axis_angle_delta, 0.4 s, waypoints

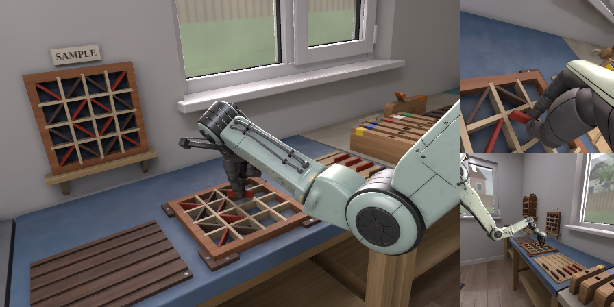R 601 -336 45, 2 -6 -100, -3 -100 6, 0, tips 20 44 148, 23 65 150, 8 54 76, -13 51 68. Base. Camera 319 378 449, 36 -86 -37, -93 -36 -9

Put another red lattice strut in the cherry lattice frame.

position: -0.1 -0.1 -0.3; rotation: -0.32 0.84 -0.44 4.8; gripper: 0.0; thumb: 0.1 1.0 -0.3; index: 0.1 -1.0 -0.3; middle: 0.0 -0.1 0.0; ring: 0.0 0.0 0.0
base: 0.0 0.0 0.0
